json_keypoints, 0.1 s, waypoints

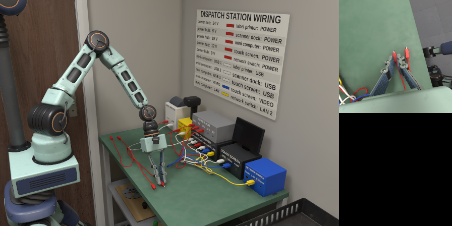R 419 -129 23, 0 -42 -91, -100 -1 0, 11. Base. Camera -78 -1112 730, 45 82 -35, 88 -48 1
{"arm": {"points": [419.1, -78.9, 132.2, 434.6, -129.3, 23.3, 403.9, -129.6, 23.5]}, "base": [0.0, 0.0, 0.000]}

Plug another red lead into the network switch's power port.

{"arm": {"points": [419.4, -78.4, 182.1, 429.2, -129.3, 73.4, 409.2, -129.5, 73.5]}, "base": [0.9, 0.0, 0.000]}
